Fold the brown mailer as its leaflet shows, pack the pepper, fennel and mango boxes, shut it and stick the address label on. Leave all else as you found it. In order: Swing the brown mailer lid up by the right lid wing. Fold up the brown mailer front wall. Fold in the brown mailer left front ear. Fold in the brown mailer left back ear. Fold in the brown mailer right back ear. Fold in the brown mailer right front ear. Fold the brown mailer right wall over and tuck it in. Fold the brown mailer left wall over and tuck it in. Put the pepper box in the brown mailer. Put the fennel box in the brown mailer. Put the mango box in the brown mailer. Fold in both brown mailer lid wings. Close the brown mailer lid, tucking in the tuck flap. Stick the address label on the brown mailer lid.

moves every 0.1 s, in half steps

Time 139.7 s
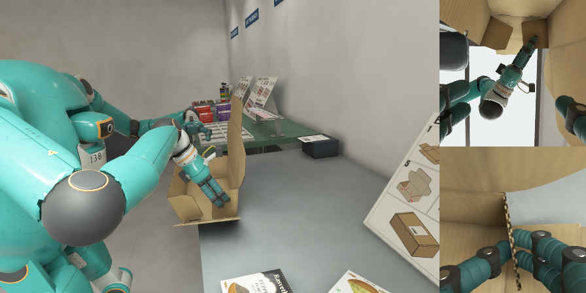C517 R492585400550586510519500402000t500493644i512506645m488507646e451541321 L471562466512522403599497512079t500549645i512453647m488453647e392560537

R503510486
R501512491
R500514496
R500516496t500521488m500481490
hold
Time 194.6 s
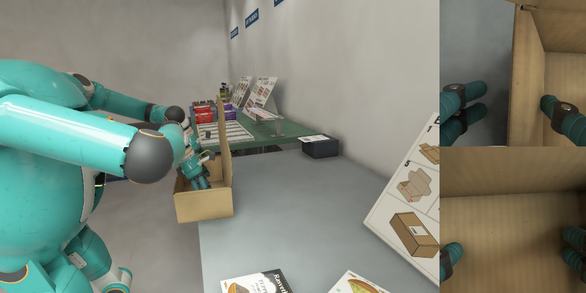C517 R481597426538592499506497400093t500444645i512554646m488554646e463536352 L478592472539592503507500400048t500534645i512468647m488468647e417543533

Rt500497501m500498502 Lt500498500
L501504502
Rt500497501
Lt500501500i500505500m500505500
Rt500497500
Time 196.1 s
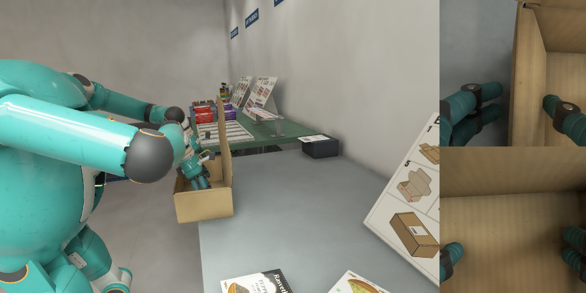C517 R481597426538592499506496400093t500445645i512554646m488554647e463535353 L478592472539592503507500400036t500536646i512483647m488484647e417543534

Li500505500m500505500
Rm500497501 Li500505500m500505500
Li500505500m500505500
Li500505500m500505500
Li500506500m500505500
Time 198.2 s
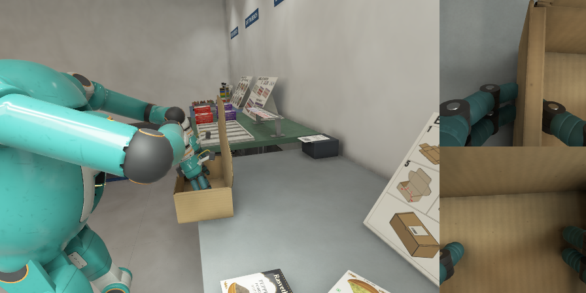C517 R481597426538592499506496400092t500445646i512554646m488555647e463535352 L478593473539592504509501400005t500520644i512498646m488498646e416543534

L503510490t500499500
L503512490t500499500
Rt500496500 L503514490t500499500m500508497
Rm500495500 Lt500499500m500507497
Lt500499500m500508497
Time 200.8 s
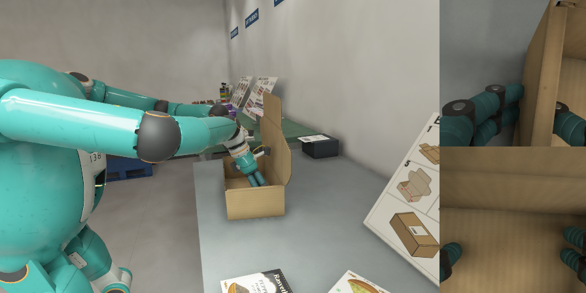C517 R522597426538593500510496401093t500444645i512554646m488553647e466529361 L518594472539592505512500401005t500524645i512503645m488501645e436538514

Rt500504501m500495500
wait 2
Rm500496500 L502504499t500497499i500501499m500503499
Rm500497500 L502502499t500499500i500501500m500501500
L502500499t500502500i500498500m500498500
L503500501t500503500i500497500m500497500
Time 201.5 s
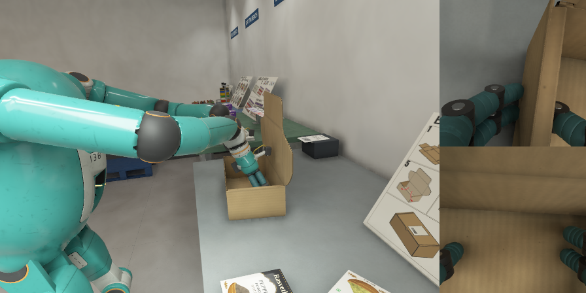C517 R522597427538592501511496401092t500445646i512554646m488553646e466529361 L518594472539592505512500401007t500525645i512502646m488500646e436538513

Rm500498500 L503498501t500504500i500496500m500496500
Rm500498501 Lt500508500i500487500m500487500
L500498500t500514500i500475501m500475501
L500498500t500510500i500478501
Rm500499501 L502498499t500504500i500480501m500482500
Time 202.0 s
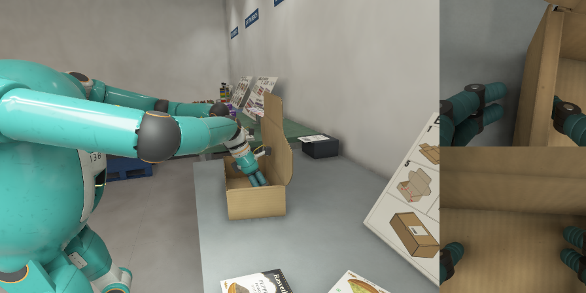C517 R522597427538592500511496401091t500445646i512554646m488553647e466529361 L518593472539592505512500401040t500538645i512482646m488480647e436538514

L502500499t500497500m500491500
L502500499t500494500
Lt500493500
Rt500502500m500499500
hold
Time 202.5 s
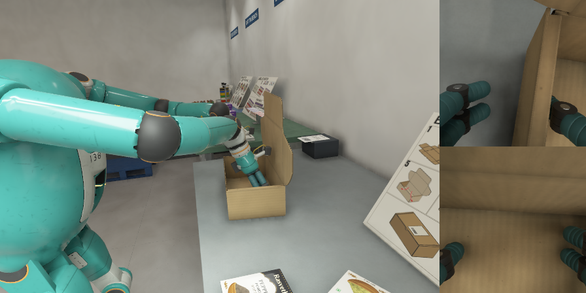C517 R522597427538592500511496401091t500445646i512554646m488553647e465529361 L518592472539592505512500401043t500532645i512471646m488471647e436537514

Rm500500501 Lt500498500
Rm500500501
Rm500501500 L500504500
Rt500501500
hold
hold
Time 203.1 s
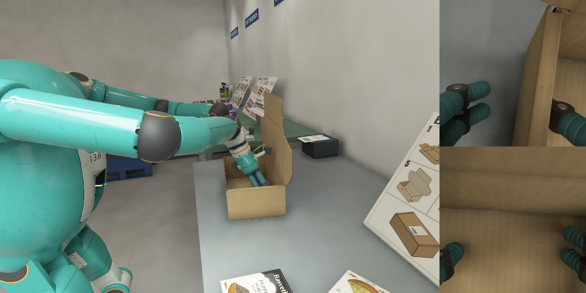C517 R522597427538592500511496401091t500445645i512554646m488553647e466529361 L518593472539592505512500401042t500530645i512471646m488471647e436538514

R490488495 L497492488t500504500i500496500m500496500
R477462496501502502500 L495480481
R466422496503506501500t500499500e507472469 L489458483i500496500m500496500e504490500
R458402491504510505500 L483444494e502484510
R456398474505512507500 L478440500501502502500e502478516
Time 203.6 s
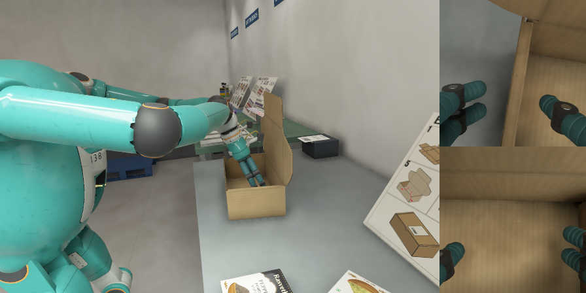C517 R516582425537593500506498400092t500445645i512554646m488554647e467524355 L516584469539592505512500401049t500534645i512468646m488468647e437535515

R458408454505512507500 L480438504499502503500
R465438421 L475442508492508507500
R472464395 L471444514489514511500
R472480384 L466452518485516512500
R473482382 L463456521484516513500
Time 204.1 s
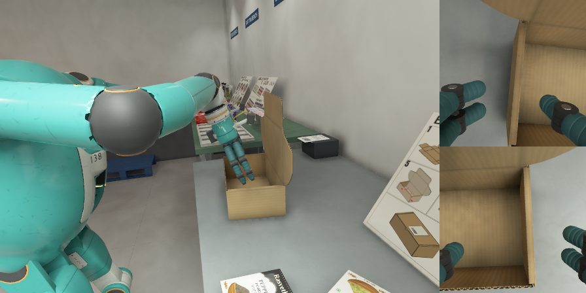C517 R506566403535594501501500400092t500445645i512554646m488554647e463516331 L509568471534594494503493400050t500534645i512467646m488467647e434528523

R475486383497498499500 L456464526482512514500
R477492382494492496500 L452468530481506512500
R479498381491488495500 L449472533481500507500
R479502381491488493500 L449474535481498507500
R479502381490488491500 L447476536481496507500
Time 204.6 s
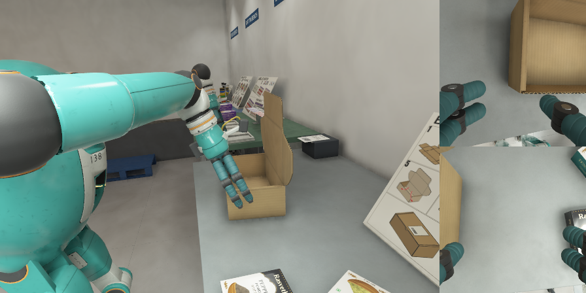C517 R501564370540592499509495400092t500445645i512554646m488554647e446509303 L495559479525594476500475403050t500534645i512467646m488467647e424527535

R479500381490486491500 L447476534483496507500
R478500380491486493500 L447476534483496505500
R481500385491486493500 L450478532483496505500
R484502405493488492500 L460482529485498506500e456504526
R488502432494492496500 L471488520489498504500
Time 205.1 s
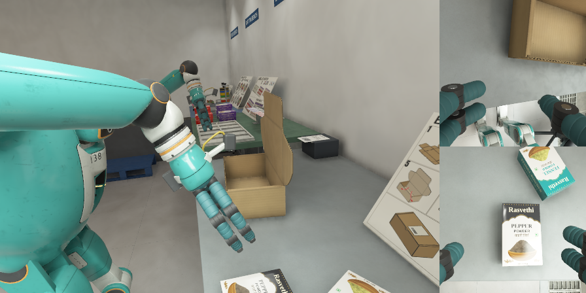C517 R496564340547588497520486403092t500445645i512554646m488554647e420495286 L481552487523590463505461408050t500534645i512467646m488467647e409526546

R495500465 L485496510
hold
R502502499500500500500
hold
hold
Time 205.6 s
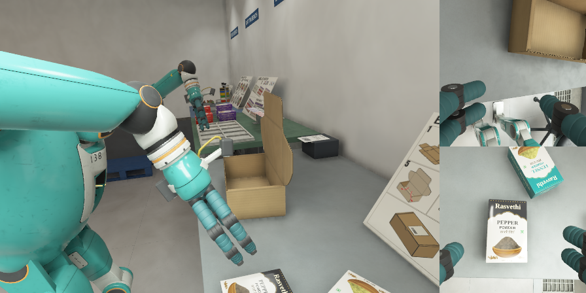C517 R495564335548588497522485404092t500445645i512554646m488554647e417493286 L480552488522589461506458409050t500534645i512467646m488467647e407526547

L500500500
hold
L500500500
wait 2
B503502497
B513509488
R501500502 B525517475
L507504506 B535523466
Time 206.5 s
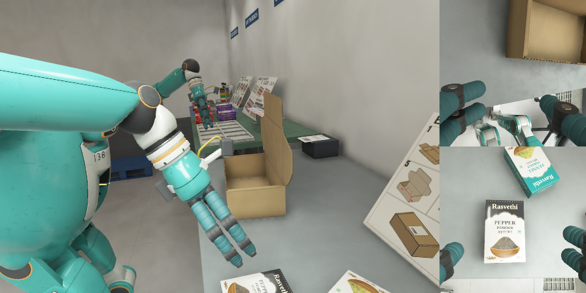C517 R496564334548588495518485403092t500445645i512554646m488554647e416493288 L486551488521589460502459409050t500534645i512467646m488467647e417526550

L507504506499500503500 B540525463
B537524465
B528518472
B516510484
hold
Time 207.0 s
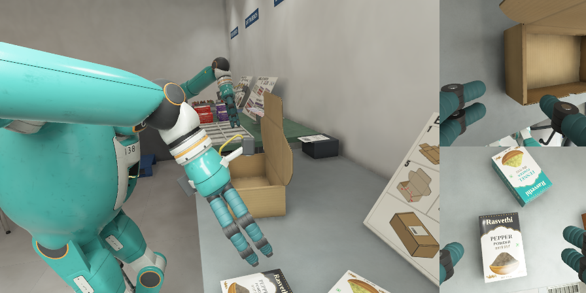C517 R503564335546588490507484401092t500445645i512554646m488554647e417493297 L510552488515589458493458409050t500534645i512467646m488467647e447526557

hold
hold
hold
hold
hold
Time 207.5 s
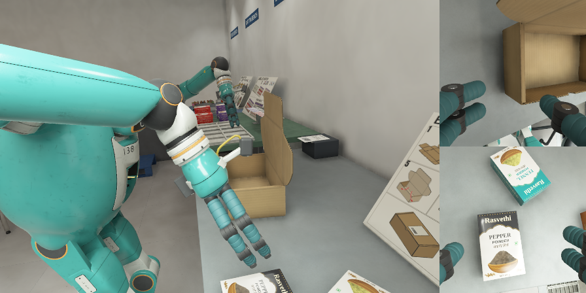C517 R502564334547588490507485401092t500445645i512554646m488554647e417493296 L509551488516589458493458409050t500534645i512467646m488467647e446526556

hold
hold
R503518501505498507500t500501500i500499500m500499500
R507542502508496514500
R512566502513492521500
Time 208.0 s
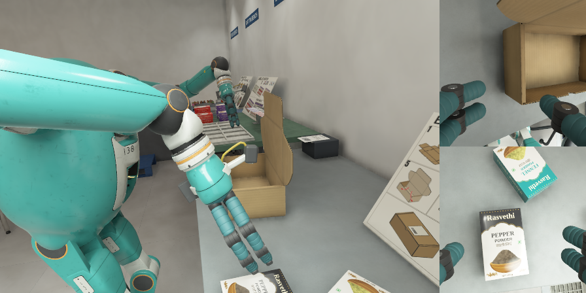C517 R503569334542590493510488401091t500445645i512554646m488554647e419495296 L509551488516589458493458409050t500534645i512467646m488467647e447526556

R512580502517490526500
R510582503513494521500
R507574502507496512500
R503564501505498507500
R500554500
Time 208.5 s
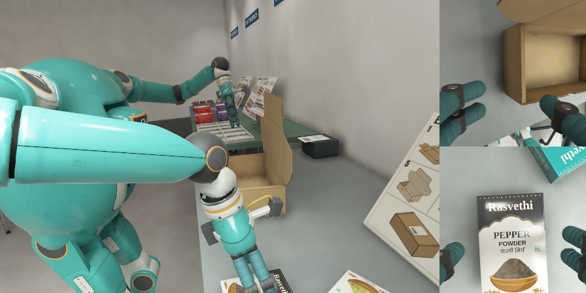C517 R505589335527596505516500401091t500446645i512553646m488553647e427507298 L509551488516589458493458409050t500534645i512467646m488467647e447526556

R499542498
R500530500
R500514500
hold
hold
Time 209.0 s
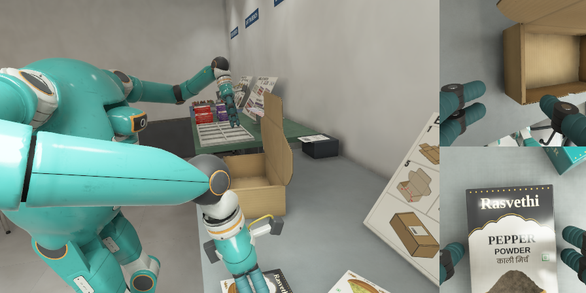C517 R504596335527596505516500401091t500446645i512553646m488553647e428511298 L509551488516589458493458409050t500534645i512467646m488467647e447526556

hold
Rt500508500i500491500m500492500
Rt500511500i500487500m500488500
Rt500511500i500487500m500488500
Rt500507500i500488500m500488500
Rt500497500i500499500m500494500
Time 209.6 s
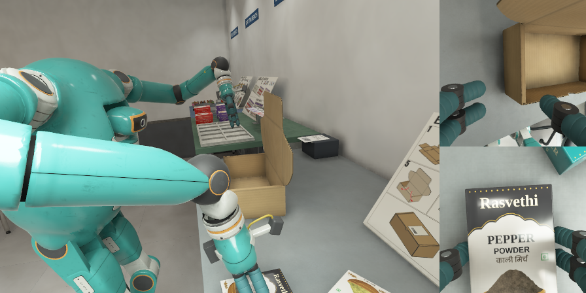C517 R504596335527596505516500401070t500455645i512542646m488542647e428511298 L509551488516589458493458409050t500534645i512467646m488467647e447526556

Rt500499500i500497500m500497500
Rt500507500i500493499m500495499
Rt500514499i500489499m500492499
hold
Rt500517498i500486498m500488498
Rt500517498i500485498m500487498
hold
R500500500m500488499
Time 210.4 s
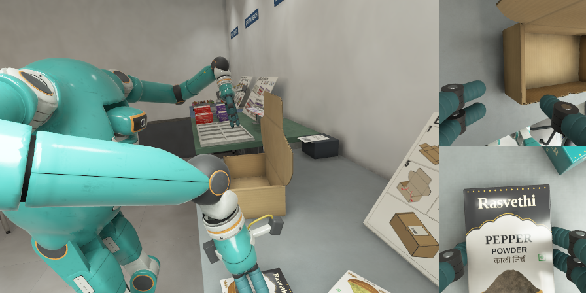C517 R504596335527596505516500401067t500455645i512539646m488539646e428511298 L509551488516589458493458409050t500534645i512467646m488467647e447526556

R500486500
R500460500
R503436518
R503424551500504500500
R504428582500508500500
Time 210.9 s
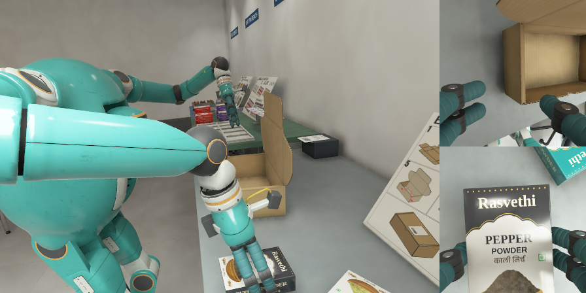C517 R505584340527596504515500401067t500455645i512539646m488539647e428506298 L509551488516589458493458409050t500534645i512467646m488467647e447526556

R507442605500510500500e554504524
R509454615500512500500e569512533
R509456615500512500500
R507456616500510500500
R507460617501510502500
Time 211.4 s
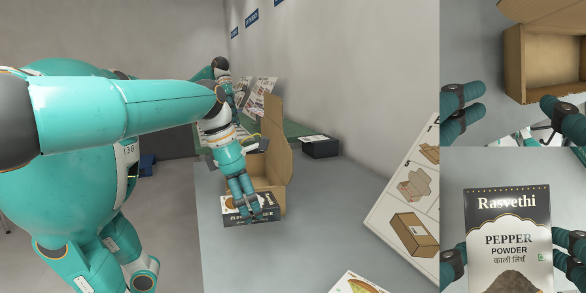C517 R506570370528596501505499400067t500455645i512539646m488539647e446510308 L509551488516589458493459409050t500534645i512467646m488467647e447526556

R508466619503510501500
R509478621
R509490621500502500500
R510496623
R512498622
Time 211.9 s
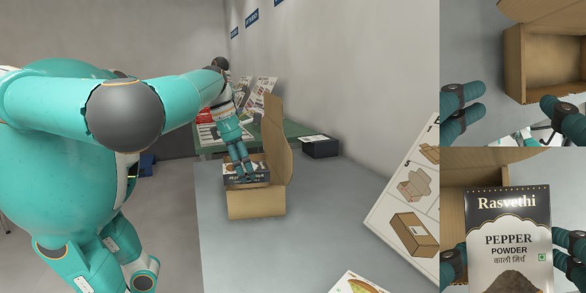C517 R508565403527596500500500400067t500455645i512539646m488539647e468514332 L509551488516589458493459409050t500534645i512467646m488467647e447526556

R510500623
R510500623
R509500621
R513510615
R516526607
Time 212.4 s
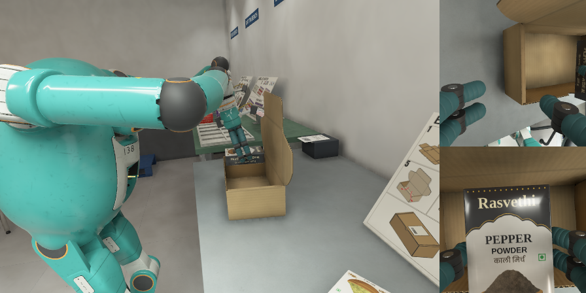C517 R511566436527596499500499400067t500455645i512539646m488539647e479516363 L509551488516589458493459409050t500534645i512467646m488467647e446526556

R518558579
R517592536
R514610508
R507602497
R501576497
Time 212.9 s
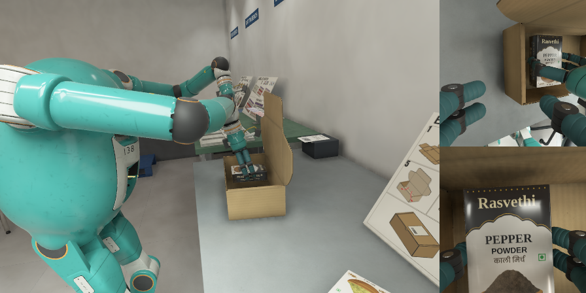C517 R514589447527596500500500400067t500455645i512539646m488539647e478527375 L509551488516589458493458409050t500534645i512467646m488467647e446526556

R499546498
R499522498
R499508498
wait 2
Rt500508500i500493500m500494500
Rt500500501i500500501m500500501
Rt500498500i500502500m500502500
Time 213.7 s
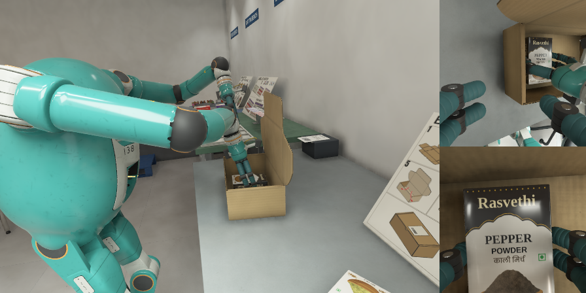C517 R514595447527596500500500400070t500453646i512540647m488540647e477530375 L509551488516589458493458409050t500534645i512467646m488467647e446526556

Rt500498500i500503500m500503500
Rt500497499i500504499m500504499
Rt500494500i500509500m500509500
Rt500494500
Rt500498500m500506500
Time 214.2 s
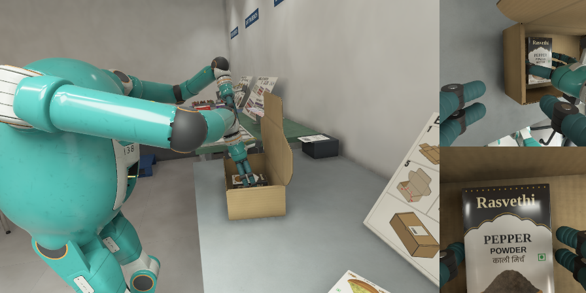C517 R514595447527596500500500400085t500447645i512549647m488549647e477530375 L509551488516589458493458409050t500534645i512467646m488467647e446526556

Rt500501500
hold
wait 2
R500474500t500497500i500503500m500503500
R498442501
R492408501
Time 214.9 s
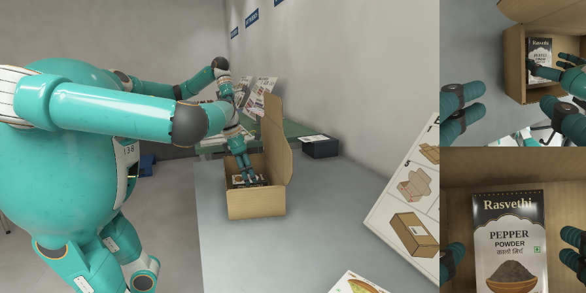C517 R514587447527596500500500400089t500446645i512552647m488552647e478527375 L509551488516589458493458409050t500534645i512467646m488467647e446526556

R481390495
R472404466
R467434431
R473468399
R485490379
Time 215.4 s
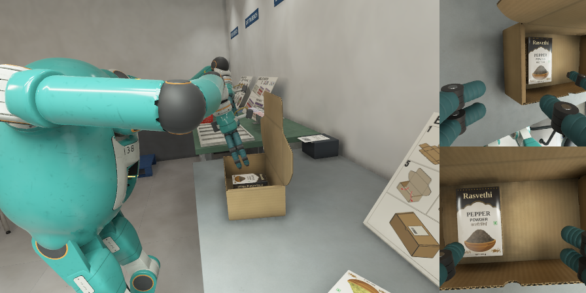C517 R507568430528596500500500400090t500446645i512553647m488553647e479516359 L509551488516589458493458409050t500534645i512467646m488467647e446526556

R490502371
R490502371
R490500371
R492500370
R501500371
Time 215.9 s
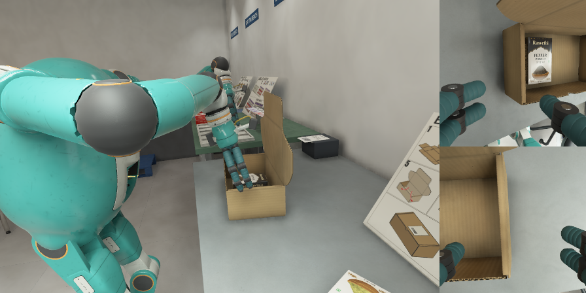C517 R505568394528596500500500400090t500446645i512553647m488553647e465514327 L509551488516589458493458409050t500534645i512467646m488467647e446526556

R513498375499500498500
R535496381500500494500
R555496388499500492500
R566498388498494494500
R565502393498488494500
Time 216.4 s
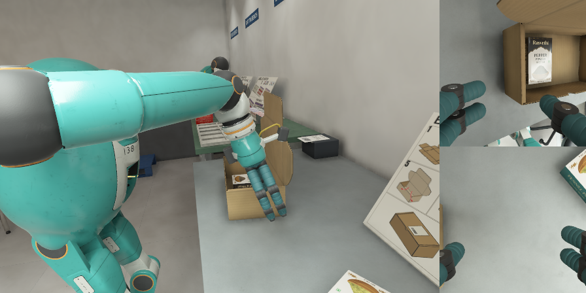C517 R518567363532595501503500400090t500446645i512553647m488553647e448509309 L509551488516589458493458409050t500534645i512467646m488467647e446526556

R556510407499478496500
R545516424498468501500
R540518433499464503500
R540518437499464503500
R538520438497464503500
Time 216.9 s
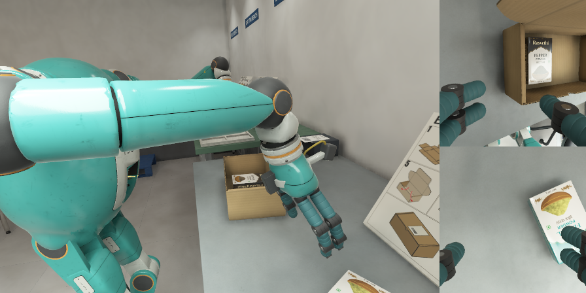C517 R531572343529595510533500405090t500446645i512553647m488553647e445510307 L509551488516589458493458409050t500534645i512467646m488467647e446526556

R536520439497464503500
R536518439497466503500
R537518440497466503500
R529516452498472501500
R519510467498480501500
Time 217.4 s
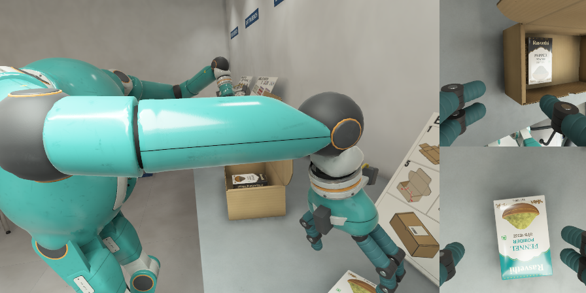C517 R540577328523596517559500419090t500446645i512553647m488553647e451515312 L509551488516589458493458409050t500534645i512467646m488467647e446526556

R510504481498488501500
hold
hold
hold
R504518499
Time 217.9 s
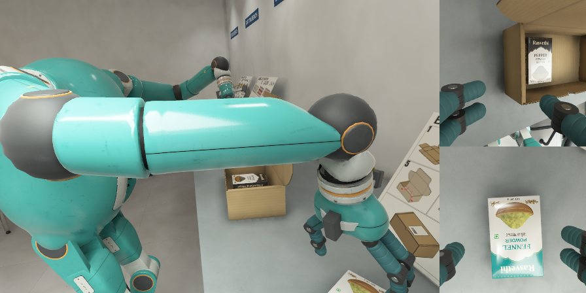C517 R541577327522596517562500421090t500446645i512553647m488553647e453515314 L509551488516589458493458409050t500534645i512467646m488467647e446526556

R506538498
R504554500
R504558500
R503554501
R502546499
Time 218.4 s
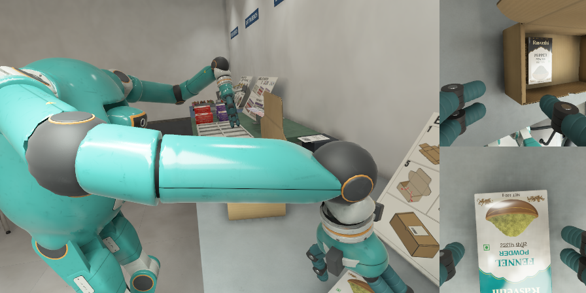C517 R542592327522596517561500421090t500446645i512553647m488553647e455522317 L509551488516589458493458409050t500534645i512467646m488467647e446526556

R500534500
R499524498
R499512498
hold
R501500502
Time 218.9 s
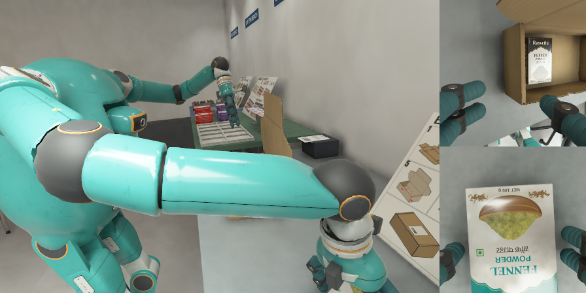C517 R542596327522596517561500421090t500446645i512553647m488553647e456524318 L509551488516589458493458409050t500534645i512467646m488467647e446526556

hold
Rt500507500i500496500m500496500
Rt500514500i500488500m500488500
hold
Rt500508500i500488500m500488500
Rt500492500i500498500m500498500
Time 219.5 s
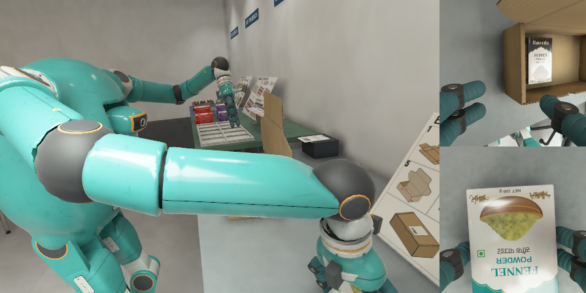C517 R542596327522596517561500421070t500456646i512544647m488544647e456524318 L509551488516589458493458409050t500534645i512467646m488467647e446526556

Rt500498500i500496500m500497500
Rt500507500i500494500m500494500
Rt500517499i500486499m500487499
hold
Rt500516498i500485498m500486498
Rm500486498
hold
Rt500516498
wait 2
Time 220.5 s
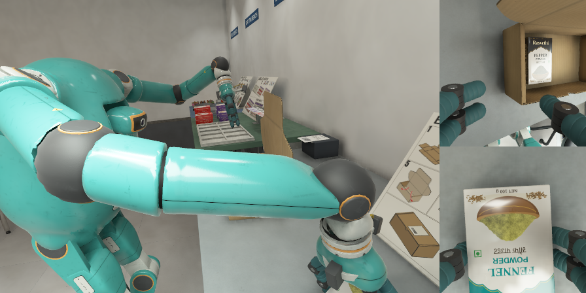C517 R542596327522596517561500421067t500455646i512540647m488540647e456524318 L509551488516589458493458409050t500534645i512467646m488467647e446526556

R500472500
R498442501
R494408507500504500500
R487396516500510500500
R475414536500522500500
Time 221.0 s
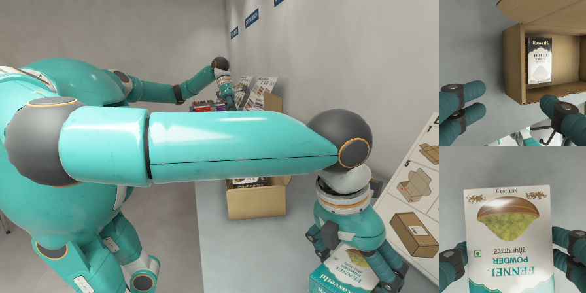C517 R540579329523596516559500419067t500455646i512540647m488540647e453516314 L509551488516589458493458409050t500534645i512467646m488467647e446526556

R460450552500532500500
R454472559502536499500
R454478559503538501500
R452480560503538501500
R455480561502538499500
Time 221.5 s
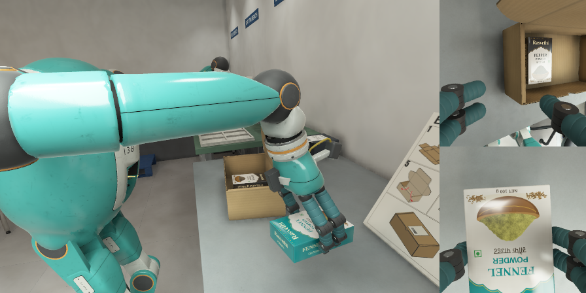C517 R528569344527596508529499404067t500455646i512540647m488540647e445508307 L509551488516589458493458409050t500534645i512467646m488467647e446526556

R454482563502538499500
R452484568501536502500
R451488588501528502500
R450490608503518501500e535500523
R451496616e545504534
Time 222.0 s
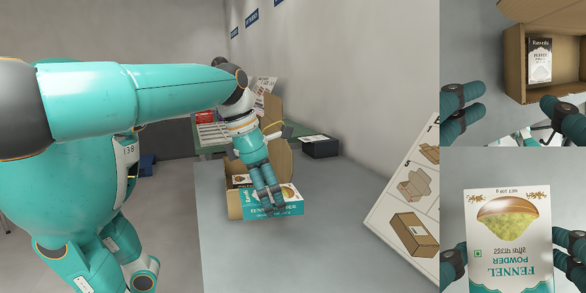C517 R515565365528596500501500400067t500455646i512540647m488540647e448507309 L509551488516589458493458409050t500534645i512467646m488467647e447526556

R457498620501502502500
R473498622
R491502624
R505502627
R515502625
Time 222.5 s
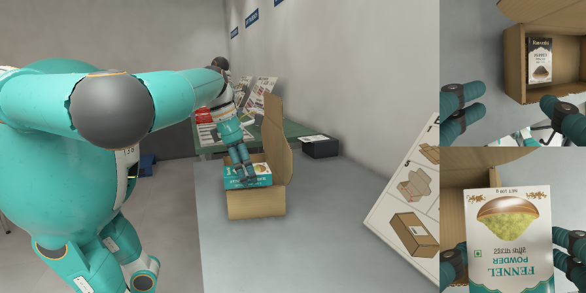C517 R509565399528596500500500400067t500455646i512540647m488540647e466512329 L509551488516589458493459409050t500534645i512467646m488467647e447526556

R521514619
R522532605
R519570565
R518604525
R512612502
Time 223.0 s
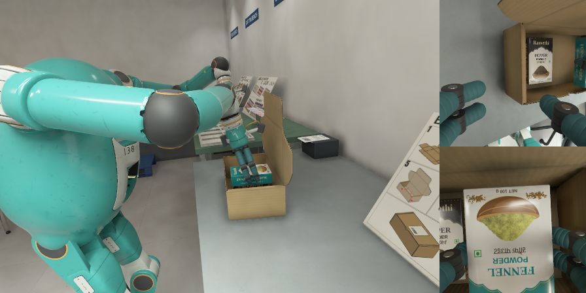C517 R514580421527596499500499400067t500455646i512539647m488540647e476521350 L509551488516589458493458409050t500534645i512467646m488467647e447526557

R504596499
R499566498
R499536498
R499514498
R499504498
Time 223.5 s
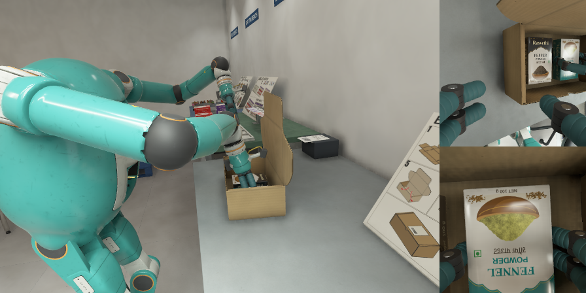C517 R514595421528596500500500400067t500455646i512539647m488539647e474529351 L509551488516589458493458409050t500534645i512467646m488467647e447526557

R499502498
hold
Rt500512499i500490499m500490499
Rt500504500i500497500m500497500
Rt500499500i500501500m500501500
Rt500498500i500502500m500502500
Rt500497500i500504500m500504500
Rt500497500i500504500m500504500
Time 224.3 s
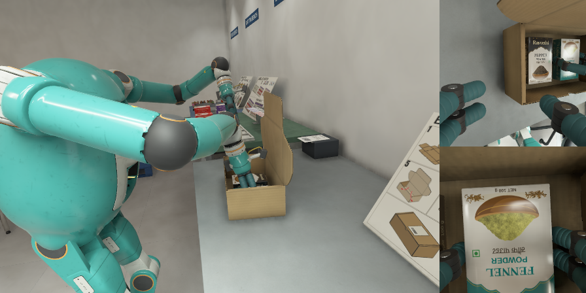C517 R514595421527596500500500400074t500451646i512542647m488542647e474530350 L509551488516589458493458409050t500534645i512467646m488467647e447526556

Rt500493500i500509500m500509500
Rt500496500
Rt500499500
hold
hold
hold
